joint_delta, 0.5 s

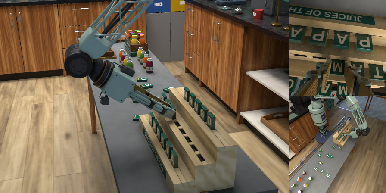R joints 12 71 65 -10 98 -8, 722 -211 126, -81 -1 -58, 0 -100 1, 35. Torso joints 226. Camera 1034 858 642, -20 -90 -39, -97 23 -2

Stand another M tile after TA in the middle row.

R500499501500498500515
